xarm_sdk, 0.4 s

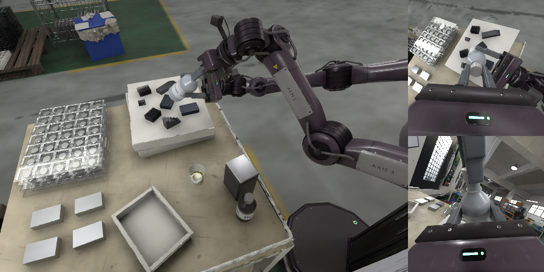R 798 67 228, 65 71 28, 51 -68 53, 58. L 744 69 283, 68 -4 -73, -36 -89 -28, 27. Camera 461 596 683, 30 -58 -75, -89 -45 -1
right.set_servo_cartesian([798.4, 66.6, 227.6, 61.7, -53.2, 160.9])
right.set_gripper_position(449)
left.set_servo_cartesian([744.5, 68.7, 282.9, -158.8, -38.3, -35.7])
left.set_gripper_position(212)

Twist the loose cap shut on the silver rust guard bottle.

right.set_servo_cartesian([798.4, 66.2, 228.0, 61.5, -53.1, 161.0])
right.set_gripper_position(374)
left.set_servo_cartesian([750.0, 66.7, 276.4, -150.4, -33.1, -49.5])
left.set_gripper_position(1)
